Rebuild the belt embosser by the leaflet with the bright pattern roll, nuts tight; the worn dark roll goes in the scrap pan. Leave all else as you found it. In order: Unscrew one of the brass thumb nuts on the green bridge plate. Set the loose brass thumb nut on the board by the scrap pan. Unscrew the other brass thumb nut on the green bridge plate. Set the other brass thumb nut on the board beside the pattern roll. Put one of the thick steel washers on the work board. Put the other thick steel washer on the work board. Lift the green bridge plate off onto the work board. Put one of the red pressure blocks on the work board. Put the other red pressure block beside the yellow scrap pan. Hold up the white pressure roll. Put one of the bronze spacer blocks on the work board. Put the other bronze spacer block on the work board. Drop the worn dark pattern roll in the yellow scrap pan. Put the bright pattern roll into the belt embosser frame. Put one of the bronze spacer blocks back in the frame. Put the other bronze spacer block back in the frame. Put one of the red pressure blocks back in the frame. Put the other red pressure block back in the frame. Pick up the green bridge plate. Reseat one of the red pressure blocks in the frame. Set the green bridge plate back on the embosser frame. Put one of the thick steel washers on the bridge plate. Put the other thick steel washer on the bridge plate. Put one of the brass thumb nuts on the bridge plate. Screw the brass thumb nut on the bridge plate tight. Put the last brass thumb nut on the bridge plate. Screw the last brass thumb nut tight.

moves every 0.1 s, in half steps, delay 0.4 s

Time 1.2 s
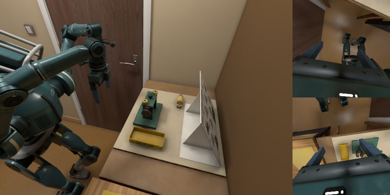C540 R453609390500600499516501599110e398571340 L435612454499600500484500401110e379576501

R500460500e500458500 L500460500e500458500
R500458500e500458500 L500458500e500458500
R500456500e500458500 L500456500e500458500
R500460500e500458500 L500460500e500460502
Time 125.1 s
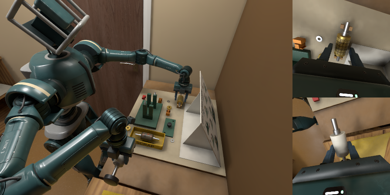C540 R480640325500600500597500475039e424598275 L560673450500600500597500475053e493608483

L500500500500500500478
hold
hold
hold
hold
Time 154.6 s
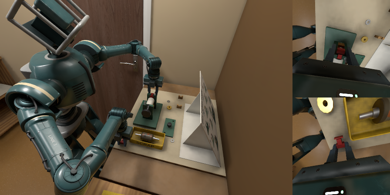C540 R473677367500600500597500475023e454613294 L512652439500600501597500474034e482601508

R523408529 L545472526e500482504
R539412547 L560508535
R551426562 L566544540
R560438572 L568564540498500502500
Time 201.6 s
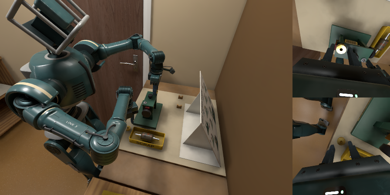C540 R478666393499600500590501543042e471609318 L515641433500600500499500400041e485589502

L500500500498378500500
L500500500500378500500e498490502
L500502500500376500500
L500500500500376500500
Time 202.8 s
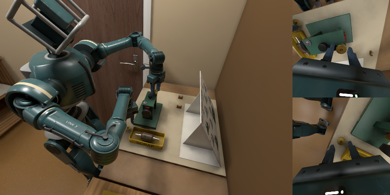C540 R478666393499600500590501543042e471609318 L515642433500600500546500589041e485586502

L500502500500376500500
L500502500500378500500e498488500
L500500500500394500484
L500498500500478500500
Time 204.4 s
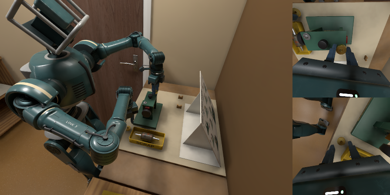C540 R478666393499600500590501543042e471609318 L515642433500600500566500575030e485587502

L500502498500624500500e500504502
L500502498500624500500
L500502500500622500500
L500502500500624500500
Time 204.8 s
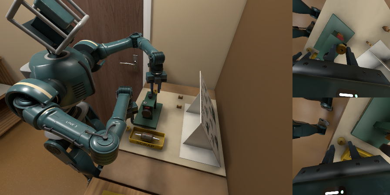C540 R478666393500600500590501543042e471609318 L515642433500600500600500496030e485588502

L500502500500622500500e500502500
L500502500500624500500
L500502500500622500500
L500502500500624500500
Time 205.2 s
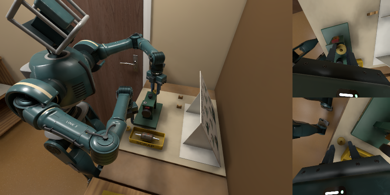C540 R478666393499600500590501543042e471609318 L515642433500600500559500419030e485589502

L500502500500624500500
L500502500500624500500e500500500
L500502500500614500500
L500502500500572500500
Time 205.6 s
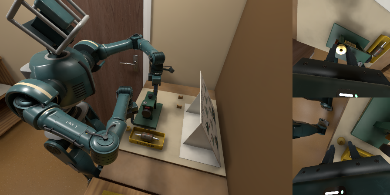C540 R478666393499600500590501543042e471609318 L515642433499600500474500403030e486590502

L500502500500528500500
hold
hold
L500502500500450500511
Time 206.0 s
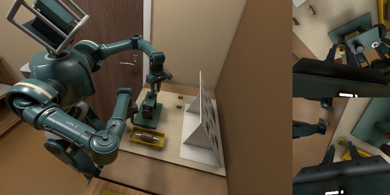C540 R478666393499600500590501543042e471609318 L515642433499600500415499448030e486591502

L500502500500400500500
L500502500500378500500
L500500500500378500500e498492504
L500500500500378500500
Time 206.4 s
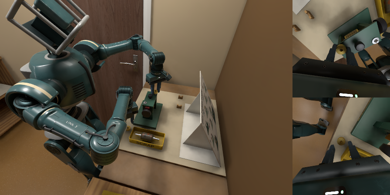C540 R478666393499600500590501543042e471609318 L515642433499600500421500439031e486591502

L500498500500376498500
L500500500500376500500
L500500500500378500500e498494504
L500500500500378500500
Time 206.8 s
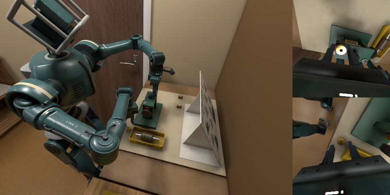C540 R478666393499600500590501543042e471609318 L515643433499600500497500400041e486590502

L500500500500378500500
L502500500498378500500e498492502
L502500500498376500500
L500498500500378500500
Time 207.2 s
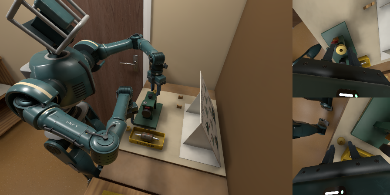C540 R478666393499600500590501543042e471609318 L515643433500600500576500435041e485589502

L498500500500376500500
L500500500500378500500e498490502
L500500500500378500500
L500500500500378500500
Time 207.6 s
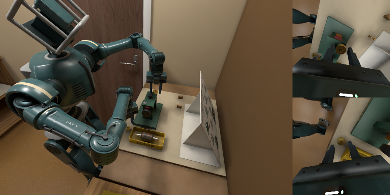C540 R478666393499600500590501543042e471609318 L515643433500600500598500519041e485588502

L500500500500378500500
L500500500500376500500e498490500
L500500500500376500500
L500500500500378500500
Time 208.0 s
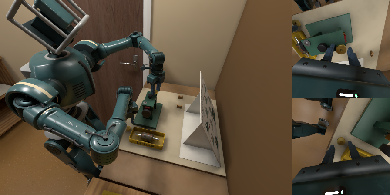C540 R478666393499600500590501543042e471609318 L515643433500600500546500589041e485586502

L500500500500378500500
L500500500500378500500e498486500
L500500500500394500484
L500500500500476500500
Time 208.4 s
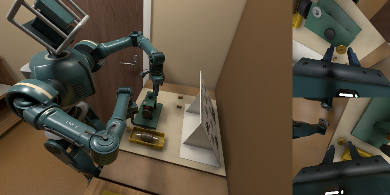C540 R478666393499600500590501543042e471609318 L515643433500600500459500591041e485585502

L500502500500566500500
L502500500500614500500
L502500500500622500500
L502500500500622500493
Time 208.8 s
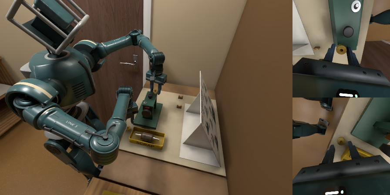C540 R478666393499600500590501543042e471609318 L515643433500600500414500552031e485583502

L502500500500624500500e500502500
L502500500500624500504
L502500500500622500500
L502500500500622500500
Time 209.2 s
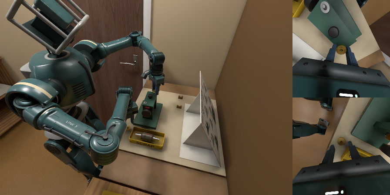C540 R478666393499600500590501543042e471609318 L515643433500600500482500598031e485585502

L502500500500622500500
L502500500500624500500e500504502
L502500500500622498500
L500500500500622500500
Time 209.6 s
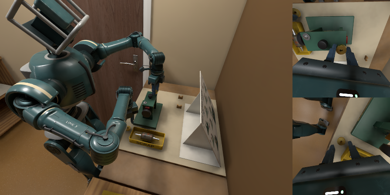C540 R478666393499600500590501543042e471609318 L515643433499600500566500575031e485587502

L500500500500624500500
L500502500500624500500e500502500
L500502500500624500500
L500502500500622500500
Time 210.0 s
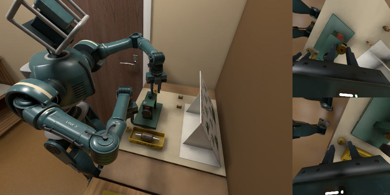C540 R478666393500600500590501543042e471609318 L515643433500600500600500495031e485588502

L500502500500622500500
L500502500500622500500e500500500
L500502500500622500500
L500502500500622500500
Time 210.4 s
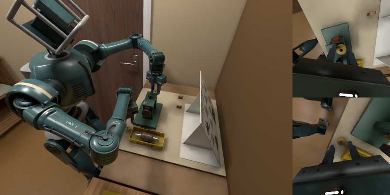C540 R478666393499600500590501543042e471609318 L515643433500600500558500419031e485589502

L500502500500624500500
L500502500500624500500
L500502500500614500500
L500502500500572500500
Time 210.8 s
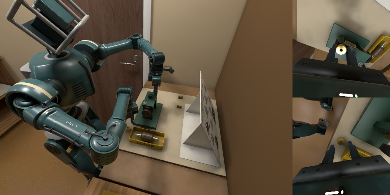C540 R478666393499600500590501543042e471609318 L515643433500600500474500404031e485590502

L500502500500530500500
hold
hold
L500502500500448500510e498488502
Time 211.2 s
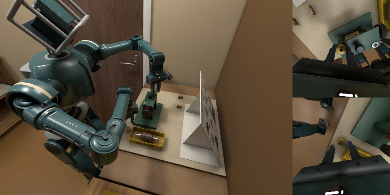C540 R478666393499600500590501543042e471609318 L515643433500600500415500448031e486592502

L500502500500398500500
L500500500500378500500
L500498500500378500500
L500498500500378500500
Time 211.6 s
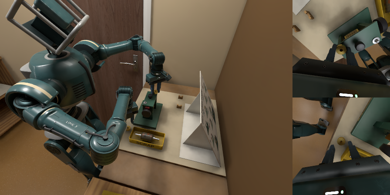C540 R478666393499600500590501543042e471609318 L515643433500600500420500440035e486591502

L500500500500376500500
L500500500500378500500e500492498
L500500500500376500500
L500500500500376500500
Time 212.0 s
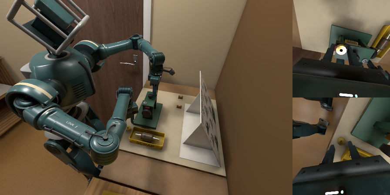C540 R478666393499600500590501543042e471609318 L515643433500600500497500400041e485590502

L500500500498378500500
L502500500500378498500e498490502
L500500500500376500500
L500500498500378500500
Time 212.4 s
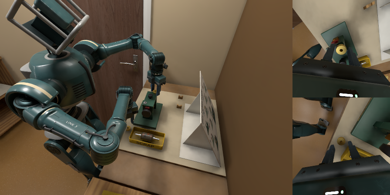C540 R478666393499600500590501543042e471609318 L515643433499600500577501436041e485589502

L500500500500378500500
L500500500500378500500e498490502
L500500500500376500500
L500500500500378500500
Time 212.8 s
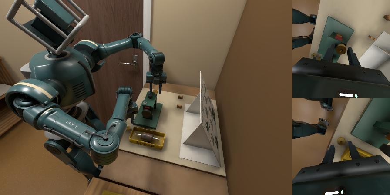C540 R478666393499600500590501543042e471609318 L515643433500600500598500519041e485588502

L500500500500378500500
L500500500500376500500
L500500500500376500500e498488500
L500500500500378500500
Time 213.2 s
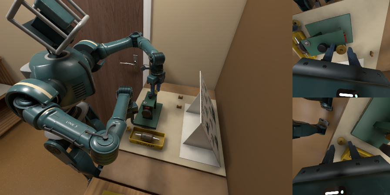C540 R478666393499600500590501543042e471609318 L515643433499600500547500589041e485586502

L500498500500378500500
L500500500500378500500
L500500500500394500484
L500500500500476500500
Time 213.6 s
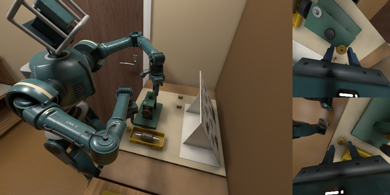C540 R478666393499600500590501543042e471609318 L515643433500600500460500592041e485584502

L500500500500566500500e500498500
L502500500500612500500
L500500500500622500500
L500500500500624500493
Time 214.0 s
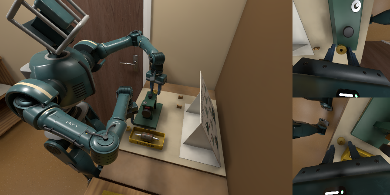C540 R478666393499600500590501543042e471609318 L515643433499600500415500552031e485584502

L500500500500624500500
L500500500500624500504e500502500
L500500500500624500500
L500500500500624500500
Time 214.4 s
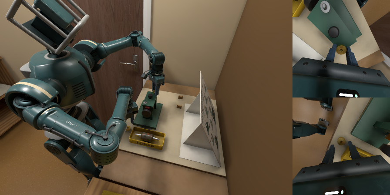C540 R478666393499600500590501543042e471609318 L515643433499600500482500598031e485585502

L500500500500622500500
L500500500500622500500
L500500500500624500500e500502500
L500500500500624500500
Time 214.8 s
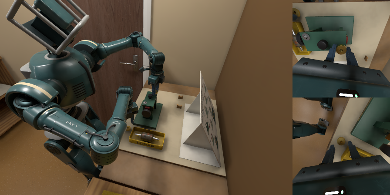C540 R478666393499600500590501543042e471609318 L515643433499600500566500575031e485587502

L500500500500622500500
L500500500500622500500
L500500500500624500500
L500500500500624500500e500500500
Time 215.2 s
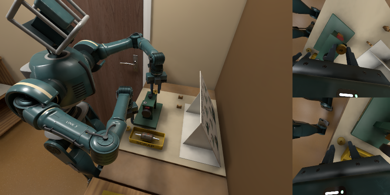C540 R478666393499600500590501543042e471609318 L515643433500600500600500495031e485588502

L500500500500622500500
L500500500500622500500
L500500500500622500500
L500500500500622500500
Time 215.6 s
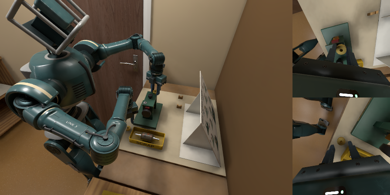C540 R478666393499600500590501543042e471609318 L515643433500600500558500419031e485589502

L500500500500622500500e500500500
L500500500500622500500
L500500500500616500500
L500500500500574500500
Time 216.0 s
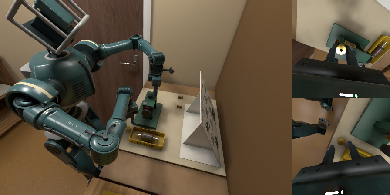C540 R478666393499600500590501543042e471609318 L515643433500600500474500404031e486591502

L500500500500528500500
hold
hold
L500500500500450500510
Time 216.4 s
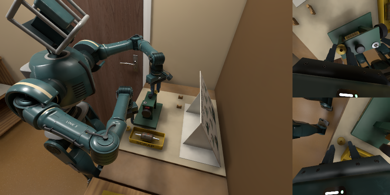C540 R478666393499600500590501543042e471609318 L515643433500600500415500448031e486591502

L500500500500400500500
L500500500500380500500e498488502
L500500500500380500500
L500500500500376500500
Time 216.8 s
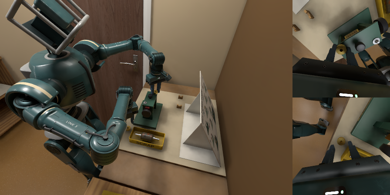C540 R478666393499600500590501543042e471609318 L515643433500600500421500439033e486591502

L500500500500378500500
L500500500500378500500
L500500500500376500500
L500500500498378500500e498490502
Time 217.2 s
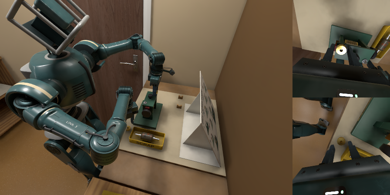C540 R478666393499600500590501543042e471609318 L515643433500600500498500400041e485590502

L500500500498378500500
L500500500500376500500
L500500500500378500500
L500500500500378500500
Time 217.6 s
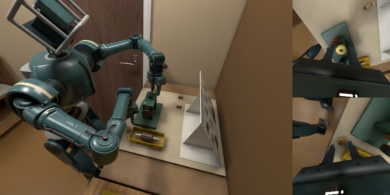C540 R478666393499600500590501543042e471609318 L515643433500600500576500435041e485589502

L500500500500376500500e498490502
L500500500500378500500
L500500500500378500500
L500500500500376500500
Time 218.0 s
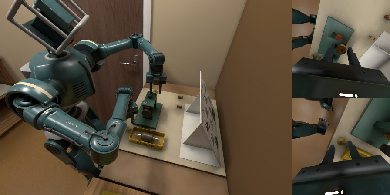C540 R478666393499600500590501543042e471609318 L515643433500600500598500519041e485588502

L500500500500376500500e498490502
L500498500500378500500
L500500500500378500500
L500500500500376500500
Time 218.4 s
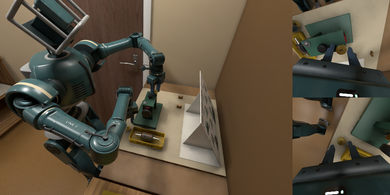C540 R478666393499600500590501543042e471609318 L515643433499600500546500589041e485587502

L502500500500378500500
L500500500500378500500e498486498
L500500500500394500484
L500500500500478500500
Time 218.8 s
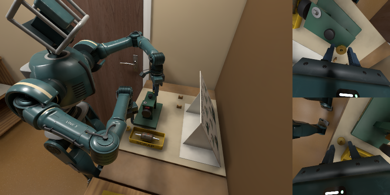C540 R478666393499600500590501543042e471609318 L515643433499600500459500591041e485585502

L500500500500568500500
L502500500500614500500
L502500500500622500500
L502500500500622500492e500504502
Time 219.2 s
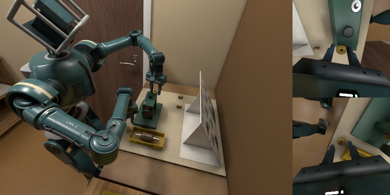C540 R478666393499600500590501543042e471609318 L515643433499600500415500552032e485584502

L502500500500622500500
L502500500500624500500
L502500500500622500500
L502500500500622498500
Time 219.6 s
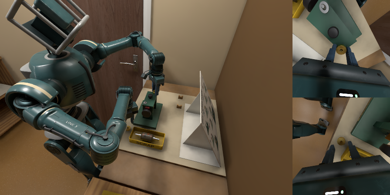C540 R478666393499600500590501543042e471609318 L515643433499600500483500599031e485585502

L502500500500622498500e500500500
L502500500500622500500
L502500500500624500500
L500500500500622500500
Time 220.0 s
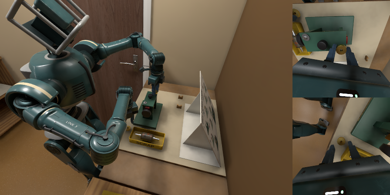C540 R478666393499600500590501543042e471609318 L515643433499600500567500575031e485587502

L500500500500622500500
L500500500500622500500e500502500
L500500500500624500500
L500500500500624500500
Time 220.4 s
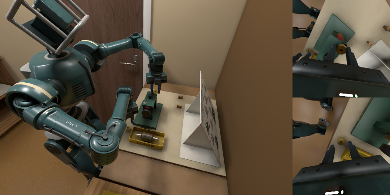C540 R478666393499600500590501543042e471609318 L515643433500600500600500494031e485588502

L500500500500622500500
L500500500500622500500e500502500
L500500500500624500500
L500502500500624500500
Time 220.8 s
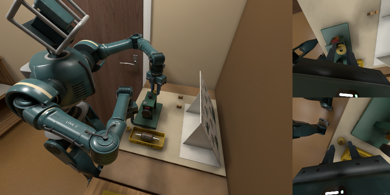C540 R478666393499600500590501543042e471609318 L515643433500600500558500419031e485590502

L500502500500620500500
L500500500500590500504
L500500500500496500500
hold
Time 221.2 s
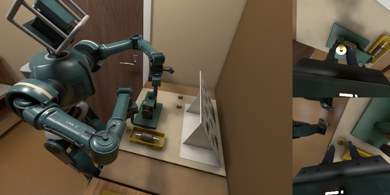C540 R478666393499600500590501543042e471609318 L515643433500600500473500404031e486591502

hold
hold
hold
R500520500 L500500500500526500500
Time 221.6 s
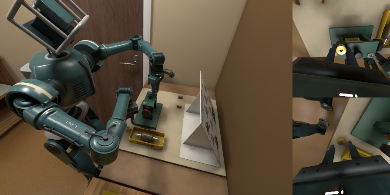C540 R478666393499600500590501543042e471609318 L515643433500600500455500411031e486592502

R500540500 L500500500500554500500
R500548498 L500500500500566500500
R500542498 L500500500500562500500
R498528500 L500500500500548500500
R500512500500500500480 L500500500500532500510
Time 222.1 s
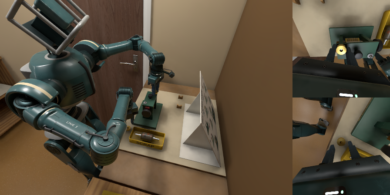C540 R478670393499600500590501543042e471611318 L515643433500600500440500420032e486592502

R500504500 L500500500500516500500
hold
hold
R500496500 L500496500
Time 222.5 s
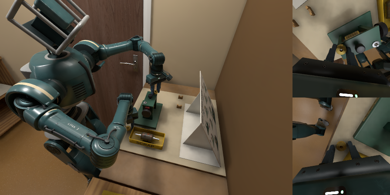C540 R478676393499600500590501543040e470614318 L515643433500600500416499446032e486593502

R500476500 L500476500e500482496
R504454502500494500500 L500454502500494500518
R515438512500464498500 L499452512500466500500
R527432523500428500500 L497462524500432500500
